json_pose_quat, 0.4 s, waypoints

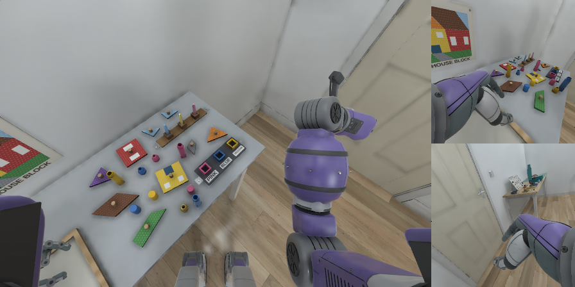R 432 -381 191, 66 -38 -64, -50 -87 0, 26, tips 15 18 124, 15 75 126, 6 44 75, -10 40 66. L 81 364 86, 16 -63 -76, -97 -25 1, 26, tips 15 -18 125, 15 -75 126, 7 -44 74, -10 -40 66. Base. Head 0 59. Camera 104 0 590, 52 0 -86, 0 -100 0
{"right": {"position": [0.432, -0.381, 0.191], "rotation": [0.110, 0.875, -0.234, 0.408], "gripper": 0.026, "thumb": [0.015, 0.018, 0.124], "index": [0.015, 0.075, 0.126], "middle": [0.006, 0.044, 0.075], "ring": [-0.010, 0.040, 0.066]}, "left": {"position": [0.081, 0.364, 0.086], "rotation": [0.213, 0.745, -0.572, 0.269], "gripper": 0.026, "thumb": [0.015, -0.018, 0.125], "index": [0.015, -0.075, 0.126], "middle": [0.007, -0.044, 0.074], "ring": [-0.010, -0.040, 0.066]}, "base": [0.000, 0.000, 0.000], "head": [0.001, 1.029]}

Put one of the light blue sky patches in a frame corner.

{"right": {"thumb": [0.015, 0.019, 0.124], "middle": [0.005, 0.044, 0.074], "ring": [-0.010, 0.040, 0.067]}, "left": {"position": [0.221, 0.327, 0.109], "rotation": [0.194, 0.781, -0.523, 0.282], "ring": [-0.010, -0.040, 0.065]}}
